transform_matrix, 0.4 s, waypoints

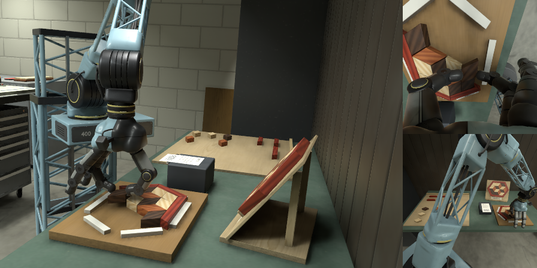R 697 -173 51, 0 0 -100, -79 -61 0, 26, tips 0 -27 158, 30 108 169, 0 23 160, -30 108 169. Base. Camera 1388 -508 361, -76 62 -21, 62 78 6
matrix: 0.614 -0.789 -0.003 0.697 -0.789 -0.614 0.000 -0.173 -0.002 0.002 -1.000 0.051; gripper: 0.026; thumb: 0.000 -0.027 0.158; index: 0.030 0.108 0.169; middle: 0.000 0.023 0.160; ring: -0.030 0.108 0.169
base: 0.000 0.000 0.000

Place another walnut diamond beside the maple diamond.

matrix: 0.614 -0.789 -0.002 0.697 -0.789 -0.614 0.000 -0.170 -0.002 0.001 -1.000 0.043; gripper: 0.011; thumb: 0.000 -0.025 0.157; middle: 0.000 0.019 0.159
